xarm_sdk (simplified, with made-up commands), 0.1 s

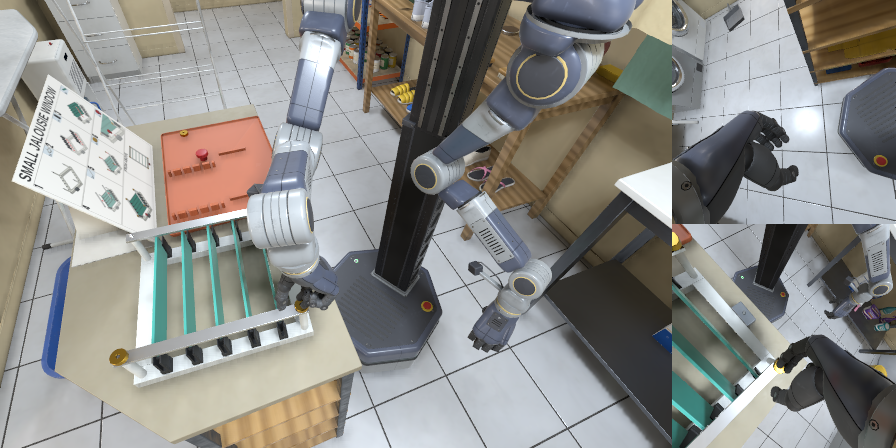R 501 43 1008, 44 -16 -88, -83 30 -47, 29, tips 15 25 125, 24 69 126, 7 68 125, -10 40 66, -21 39 60. L 150 349 706, -42 0 -91, -91 0 42, 38, tips 15 -20 124, 21 -73 125, 4 -74 125, -12 -74 122, -28 -76 110. Base. Camera 678 265 1547, -51 -39 -77, -62 79 1
right.set_servo_cartesian([501.3, 42.6, 1008.1, -151.7, -0.1, -110.2])
right.set_gripper_position(253)
right.move_thumb(15.0, 25.1, 124.7)
right.move_index(24.1, 68.9, 125.7)
right.move_middle(6.5, 68.5, 125.1)
right.move_ring(-9.7, 40.2, 65.7)
right.move_little(-21.5, 39.2, 59.5)
left.set_servo_cartesian([150.4, 349.3, 705.6, 155.0, -0.1, -90.0])
left.set_gripper_position(337)
left.move_thumb(15.2, -20.4, 124.2)
left.move_index(21.0, -73.2, 125.1)
left.move_middle(4.1, -73.7, 125.1)
left.move_ring(-12.4, -74.0, 121.7)
left.move_little(-27.7, -76.0, 109.5)
base.move(0.0, 0.0, 0.0)

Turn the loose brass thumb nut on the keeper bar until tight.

right.set_servo_cartesian([502.6, 50.0, 1008.4, -152.2, 0.2, -82.2])
right.move_thumb(15.1, 24.6, 124.8)
right.move_index(24.2, 68.8, 125.6)
right.move_middle(6.6, 68.9, 125.0)
right.move_ring(-9.7, 40.1, 65.4)
right.move_little(-21.3, 39.2, 59.6)
left.set_servo_cartesian([150.4, 349.2, 705.6, 155.0, -0.1, -90.0])
left.set_gripper_position(341)
left.move_thumb(15.3, -20.1, 124.2)
left.move_index(21.0, -73.7, 125.9)
left.move_middle(4.1, -73.6, 125.1)
left.move_ring(-12.4, -73.8, 121.7)
left.move_little(-27.6, -76.5, 109.6)
base.move(0.1, 0.1, 0.0)
